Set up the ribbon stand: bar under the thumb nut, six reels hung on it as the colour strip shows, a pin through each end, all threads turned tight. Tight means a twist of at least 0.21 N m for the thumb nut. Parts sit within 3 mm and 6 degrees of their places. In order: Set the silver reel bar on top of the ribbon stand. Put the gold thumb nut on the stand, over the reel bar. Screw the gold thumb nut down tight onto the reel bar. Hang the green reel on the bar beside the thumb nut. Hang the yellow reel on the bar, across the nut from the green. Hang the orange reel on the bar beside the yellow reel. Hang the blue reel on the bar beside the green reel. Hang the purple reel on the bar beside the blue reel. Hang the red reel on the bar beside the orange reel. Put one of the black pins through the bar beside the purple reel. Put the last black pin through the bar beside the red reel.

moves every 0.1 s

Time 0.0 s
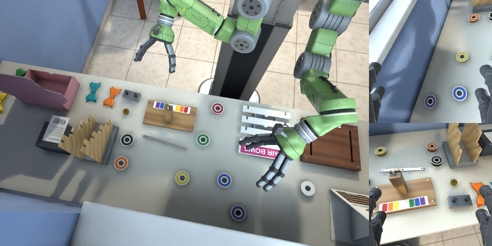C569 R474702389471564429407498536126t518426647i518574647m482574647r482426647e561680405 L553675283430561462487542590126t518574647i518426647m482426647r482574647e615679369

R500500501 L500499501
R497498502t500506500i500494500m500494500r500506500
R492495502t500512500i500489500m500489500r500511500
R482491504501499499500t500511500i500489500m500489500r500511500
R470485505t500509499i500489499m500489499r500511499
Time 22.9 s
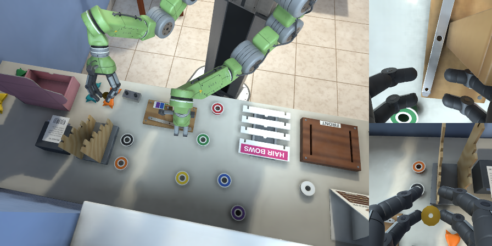C569 R430695350492578438401500513021t518481647i518518646m482519647r482481647e479692433 L500743340500600500510500599031t518523630i518476631m482476631r482524631e562687386

Rr500511496
L501501501
L501503501
L501507501
L501510500
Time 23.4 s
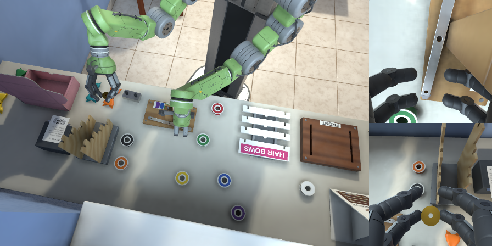C569 R430695350492578438401500513021t518481647i518518646m482519647r482481647e479692433 L500745340500600500510500600031t518523630i518476631m482476631r482524631e562688386

Rm500489496r500512496 L501513500
L501513500
L501511500
L501508500
L501506501
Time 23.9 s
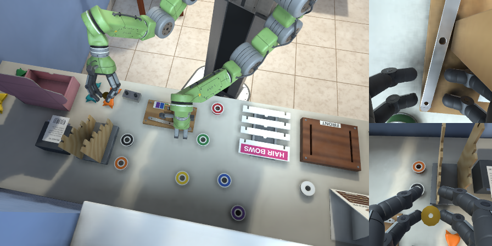C569 R430695350492578438401500513021t518481647i518518646m482519647r482481647e479692433 L500751340500600500510500600031t518523630i518476631m482476631r482524631e562690386

Rm500488496 L501503501e499504499
Re499500499 L501501501e499505499
hold
Rr500513496
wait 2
Lt500496500i500504500m500504500r500496500
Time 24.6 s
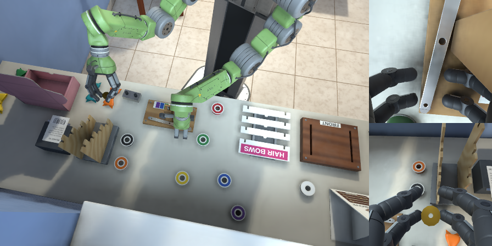C569 R430695350492578438401500513021t518481647i518518646m482519647r482481647e479692433 L500751340500600500510500599031t518523630i518476631m482476631r482523630e562691386

Li500505500m500505500
L501501500t500496500m500505500r500496500
Li500505500m500505500r500496501
Lt500498501i500505500m500505500r500496501
Rm500487496r500514495 Lt500498501i500505500m500500499r500496501
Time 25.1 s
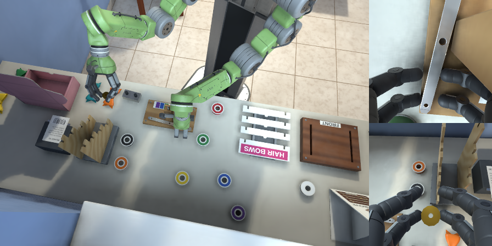C569 R430695350492578438401500513021t518481647i518518646m482519647r482481647e479692433 L500751340500600500510500599020t518519630i518483631m482481631r482518630e562691386

L501501501t500497500i500505500m500500499r500495500
L501501501t500502500i500505500r500495500
Li500500499r500495500
Li500500499r500496500
Lr500496500
Lr500496501
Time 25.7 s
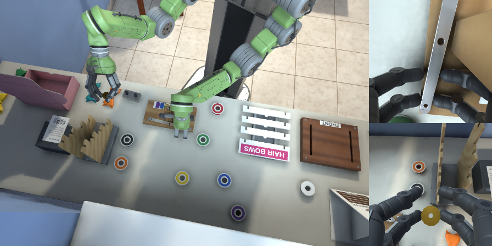C569 R430695350492578438401500513021t518481647i518518646m482519647r482481647e479692433 L500751340500600500510500600019t518519630i518484631m482481630r482510630e562691386

Lr500496501
Lt500495498i500507496m500507497r500495497
Rm500486496r500514495 Lt500489495i500516491m500515492r500488491
Lt500484492i500523486m500522487r500482486
L501501502t500489494
L501501503t500492496r500481487
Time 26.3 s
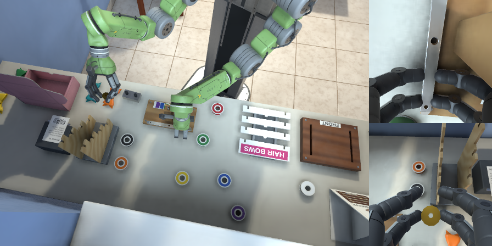C569 R430695350492578438401500513021t518481647i518518646m482519647r482481647e479692433 L500752339500600500510500600009t518512627i518486630m482484628r482508629e562691386

Rr500515495 Lm500519490
Rm500486495 L501502503r500482488
hold
L501503503r500482487
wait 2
L501499503
L501495503
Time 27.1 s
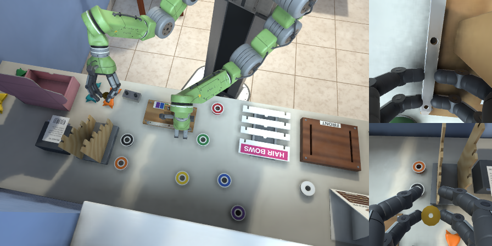C569 R430695350492578438401500513021t518481647i518518646m482519647r482481647e479692433 L500752339500600500510500600009t518511627i518486630m482484628r482508629e562691386

Rm500485494 L501487503
L501481502t500492495i500519488m500518491r500480486
L501483501t500491494m500517491r500480485
L501488500i500517489
L501493499
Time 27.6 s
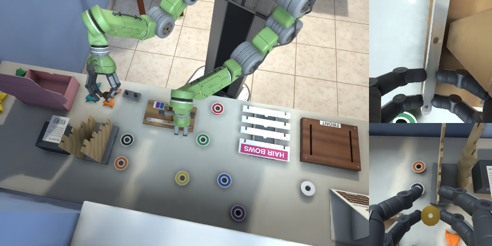C569 R430695350492578438401500513021t518481647i518518646m482519647r482481647e479692433 L500745340500600500510500599008t518513628i518488629m482485628r482509629e562689386

Rr500516494
hold
hold
L500494501501500500500
L500488500
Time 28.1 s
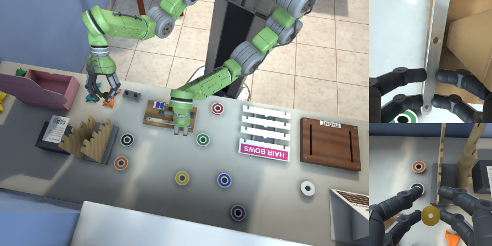C569 R430695350492578438401500513021t518481647i518518646m482519647r482481647e479692433 L500743340500600501510499599008t518513628i518488629m482485628r482509629e562688386

L500478499502500500500
L501471499503500500500
L501466498504499500500
Rr500517494 L501466499505499500500m500517492r500480484
L501468502505499500500
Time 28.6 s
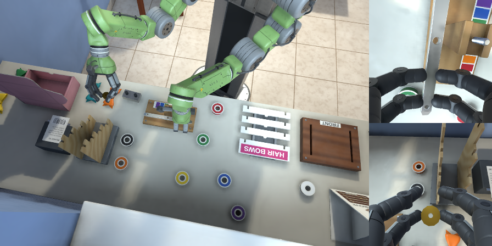C569 R430695350492578438401500513021t518481647i518518646m482519647r482481647e479692433 L500728339500600507509493599008t518513628i518488629m482485628r482509629e560679383

L500472505504499500500
L500477509504500500500
L500482512504500500500
L500488511504499500500
L500493508
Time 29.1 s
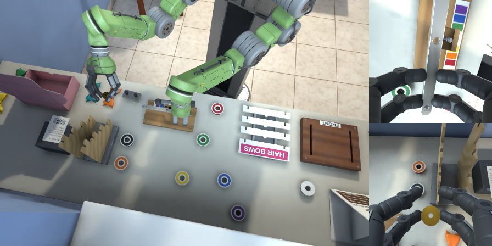C569 R430695350492578438401500513021t518481647i518518646m482519647r482481647e479692433 L500718344500599513508487599008t518513628i518488629m482485628r482509629e559671383

Rr500517493 L500496505
Lt500490493i500517490m500516493
Rm500485494
hold
hold
L502500504
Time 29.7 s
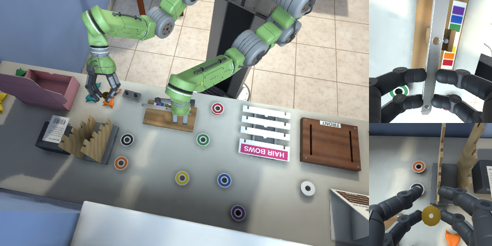C569 R430695350492578438401500513021t518481647i518518646m482519647r482482646e479692433 L499718345500599514508486599008t518512628i518488629m482484629r482509629e559670383

L503501507501500500500
Rm500484494 L503503511
Rr500516494 L503505512
L503506509
L502504504501500500500
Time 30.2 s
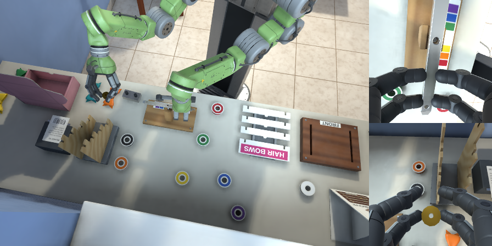C569 R430695350492578438401500513021t518481647i518518646m482519647r482482646e479692433 L500720349500599514508486599008t518512628i518488629m482484629r482509629e562671385

L501502501r500479483
Rm500483494
hold
hold
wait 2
L501500501
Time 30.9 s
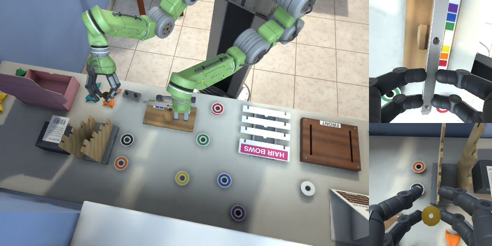C569 R430695350492578438401500513021t518481647i518518646m482519647r482482646e479692433 L500721349500599515508485598008t518512628i518488629m482484629r482509629e561671385

Rr500516495 L501502501
L502504501
Rm500482494 L502506501
L501508501
Rr500517494 L501509501
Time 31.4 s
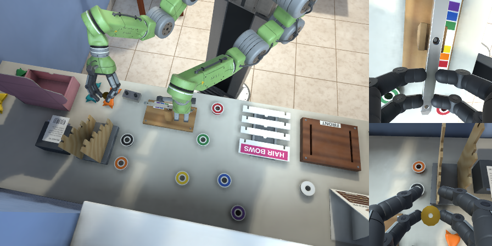C569 R430695350492578438401500513021t518481647i518518646m482519647r482481647e479692433 L501723349501599516508484598008t518512628i518488629m482484629r482509629e562673385

L501508500
L501506500
L501503500499500500500
Rm500483493 L501500501t500490492i500517491m500516494r500479482
Rr500517493
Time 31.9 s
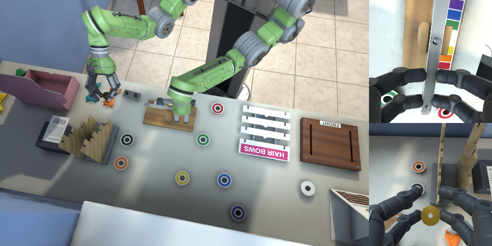C569 R430695350492578438401500513021t518481647i518518646m482519647r482481647e479692433 L501726349501599515508485599008t518512628i518488629m482484629r482509629e562675386

hold
Rr500518493
Lt500493495i500513493m500512495r500484488
L501500500t500498499i500504498m500504499r500495497
Rr500518493 L501501501t500501500i500500501m500500501r500501500
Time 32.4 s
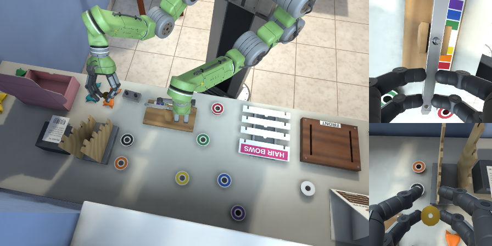C569 R430695350492578438401500513021t518481647i518518646m482518646r482481647e479692433 L501726349501599515508485599009t518512628i518488630m482484629r482509630e562675386

Lt500501500i500499500m500499500e497511497
L501500501t500502500i500499500m500499500r500501500
Lt500503500i500498499m500498499r500501499
Rm500484494 Lt500507501i500493500m500494500r500508500
Rr500518492 Lt500509502i500489500m500491500r500515500e497508497
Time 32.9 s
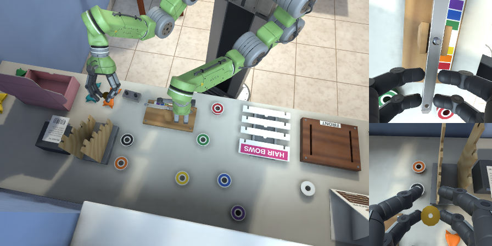C569 R430695350492578438401500513021t518481647i518518646m482518646r482481647e479692433 L501727349501599515508485599014t518516628i518485630m482482630r482511630e562676386

Li500492500m500493501r500512501e497508497
Rr500518492 Lm500498500r500507500
Rr500518493 Lt501501501i500499500m500501500
Lm500502500
Rm500483494 Lt500502503i500498503m500499503r500502503
Lt500512510i500488511m500488511r500512511
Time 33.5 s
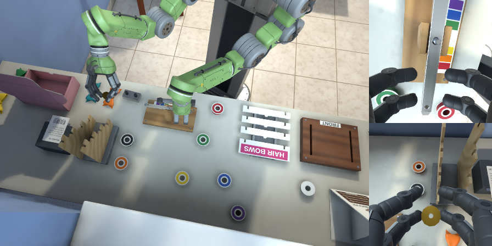C569 R430695350492578438401500513021t518481647i518518646m482519647r482481646e479692433 L501727349501599515508485599032t519524631i518476630m482476630r482524630e562677386

Lt500530517i500470517m500470517r500530517
Lt500541514i500462514m500462514r500538514
Lt500537505i500466506m500467506r500533506
Lt500522499i500477499m500477499r500523499
Rr500518494
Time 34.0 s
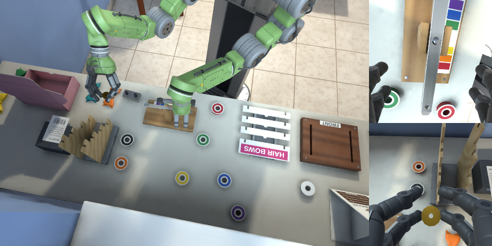C569 R430695350492578438401500513021t518481647i518518646m482519647r482481646e479692433 L501727349501599515508485599124t518571647i518432648m482432648r482568648e562677386

Lm500494499r500506499
hold
Rm500482493 Li500499500
Lt500497500i500502500m500503500r500498500
L501498500t500490500i500508500m500508500r500492500
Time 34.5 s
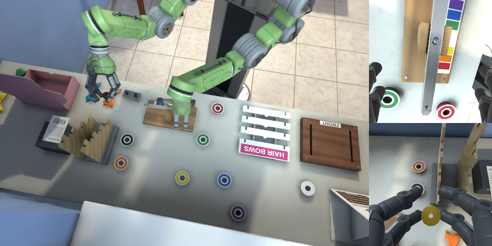C569 R430695350492578438401500513021t518481647i518518646m482519647r482481647e479692433 L501727349501599515508485599126t518573646i518427646m482426647r482574647e562677386

R502498500 L501496500t500487500i500512500m500512500r500488500
R504497500500499500500 L501491499500500501500t500489500i500512500m500512500r500488500
R508495499501499500500 L500486496500499502500t500493500i500512500m500512500r500489500
R517494496502496500500 L501480488499497504500t500495500i500510500m500511500r500489500
R529493492503493499500 L502476478498495506500t500496500i500505500m500505500r500496500
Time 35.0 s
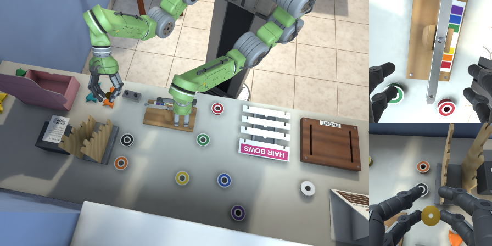C569 R435693349495579439400500509021t518481647i518518646m482519647r482481647e479691432 L500720346496599514506486599095t518557647i518446647m482446647r482555647e562675385

R541496488504489499500 L504474466496492510500t500495500i500504500m500504500r500496500
R551503485504486498500 L508476455495490513500t500503500i500504500m500504500r500497500
R558512486502484498500 L514483448494488514500t500499501i500511500m500511500r500489500
R561519488499484499500 L519491445494486515500t500499500i500501500m500501500r500499500
R562524494497485500500 L523499445493485516500t500496500i500501500m500501500r500498500
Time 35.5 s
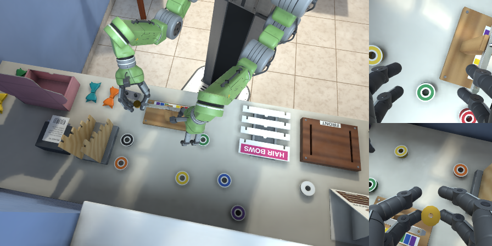C569 R463699341511581442401502484021t518481647i518518646m482519647r482481647e487691431 L505711320471596502487494599086t518554647i518452647m482452647r482549647e566675378

R563523499496487500500 L524504445492484516500t500496499i500495500m500495500r500504500
R557519503496489500500r500519493 L524507447490483517500
R549516505497491500500 L524509448489483518500t500499500
R535512505497494500500 L523511450489483518500
R522508504498496500500 L522512451489482519500
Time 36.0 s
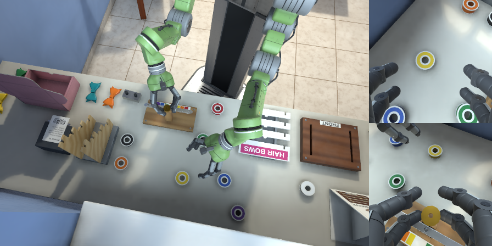C569 R488707342519578440405499468021t518481647i518518646m482519647r482481647e498700440 L516715292447581476459500591087t518552647i518449647m482449647r482551647e576686375

R510503502 L522512454488482520500
L523513457488483520500
Rm500481493 L522512463488486518500
L520510470489489515500
L515508481491492511500
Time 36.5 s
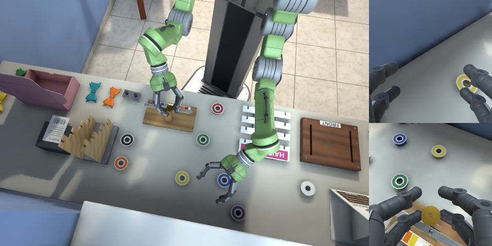C569 R489708342520577440406499467021t518481647i518518646m482519647r482481647e499700441 L527720271434555449438499579087t518552647i518448647m482449647r482551647e582696378

L510505489494494507500
L505503496
L501500499498499501500
L500500501
hold
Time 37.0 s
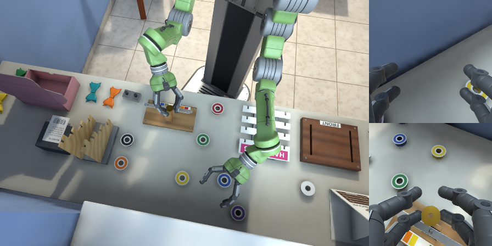C569 R489708342520577440406499467021t518481647i518518646m482519647r482481647e499700441 L529721268434550444436500576087t518552647i518448647m482449647r482551647e583698379

hold
hold
R500501504
R499502506
R497505510
R495506513r500519492
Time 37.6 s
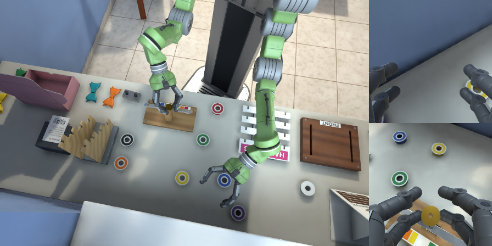C569 R489709345520577440406499467021t518481647i518518646m482519647r482481647e500701443 L529721268434550444436500576087t518552647i518448647m482449647r482551647e583698379

R495508514500500499500
R497508511
R499507506
R499504503
hold
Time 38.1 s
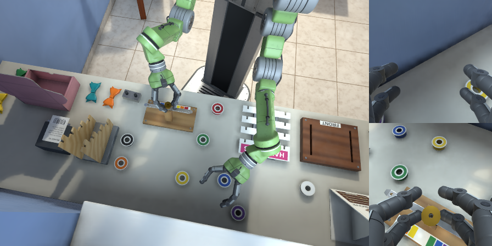C569 R487713349521577440406500467021t518481647i518518646m482519647r482481646e501703448 L529721268434550444436500576087t518552647i518448647m482449647r482551647e583698379

R500500501
Re499506498 Le500506499
hold
Rm500480493
hold
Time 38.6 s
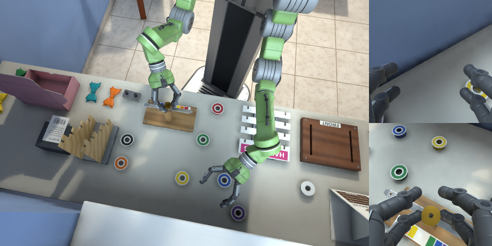C569 R487713348521577440406500467021t518481647i518518646m482519647r482481646e501703447 L529721268434550444436500576087t518552647i518448647m482449647r482551647e583699379

hold
R500500502r500519493
R500501502
R500503501
R500505501
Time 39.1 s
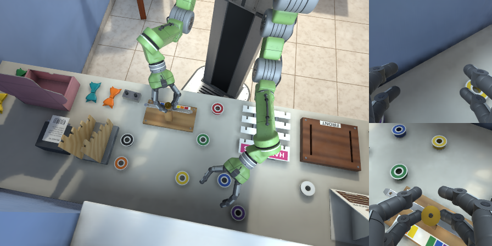C569 R487714349521577440406500467021t518481647i518518646m482519647r482481647e501703448 L529721268434550444436500576087t518552647i518448647m482449647r482551647e583699379

R500505501
R500504501m500480492
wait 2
R500499501
hold
Rt500497500i500503500m500483493r500516493
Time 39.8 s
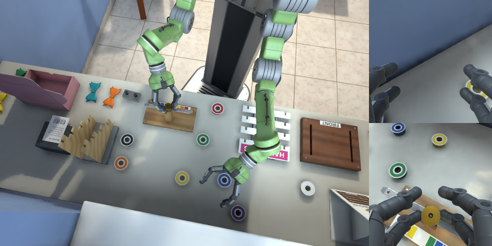C569 R487716349521577440406500467021t518481647i518518646m482519647r482481647e501704448 L529721268434550444436500576087t518552647i518448647m482449647r482551647e583699379

Rt500492500i500509500m500489494r500510494
R500500501t500488500i500513500m500496495r500503495
Rt500490500m500498496r500501496
Rm500500497r500500497
Rm500502499r500498499
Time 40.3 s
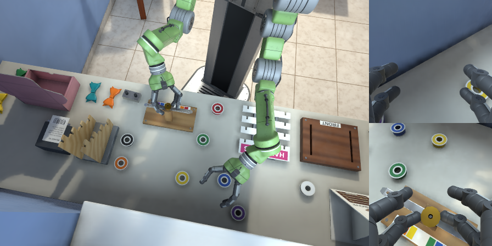C569 R487716348521577440406500467046t518469647i518531647m482520643r482479643e501704448 L529721268434550444436500576087t518552647i518448647m482449647r482551647e583699379

Rm500504500r500496500
Rm500506501r500494501
Rm500508502r500492503
Rm500508503r500493503
R500500501r500495502
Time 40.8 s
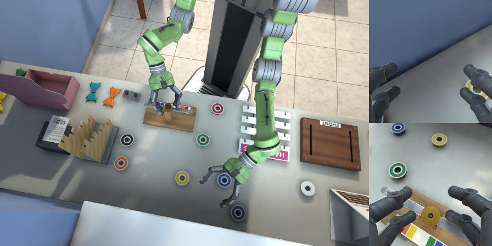C569 R487716348521577440406500467047t518468647i518532647m482529646r482470646e501704448 L529721268434550444436500576087t518552647i518448647m482449647r482551647e583699379

R500500502r500497501
hold
hold
hold
R500500501504500502500t500506500i500495500m500494500r500505500
R500500501509500504500t500512500i500489500m500489500r500511500
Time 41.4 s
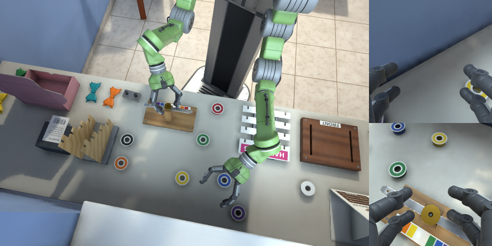C569 R487716349520579442406500467045t518469647i518531647m482530647r482469646e501704448 L529721268434550444436500576087t518552647i518448647m482449647r482551647e583699379

R500500501515500505500t500512500i500488500m500488500r500512500
R500501502520500507500t500502500i500498500m500498500r500502500 L500499501
R500502502523500508500t500505498i500493498m500493498r500507498e496479464
R500502501523500508500t500503500i500498500m500498500r500502500
R499501501523500509500t500502500i500498500m500497500r500502500
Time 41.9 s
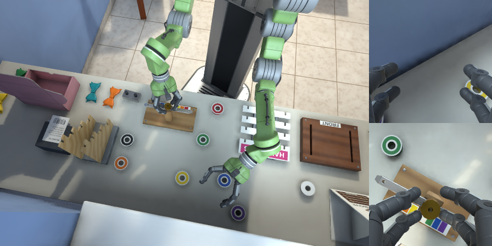C569 R487718350510595472406500467022t518481646i518520646m482519646r482481646e499694433 L529721268434550444436500576087t518552647i518448647m482449647r482551647e583699379

R499501502522500509500t500504499i500494498m500493498r500506498
R500500503518500507500t500501500i500499500m500499500r500501500
R500501503513498504500t500502500i500498500m500498500r500502500
R500501502506489502500t500504499i500494499m500495499r500505499e501479495 Le500501499
R499500502502476501500t500500501i500501500m500500501r500499500
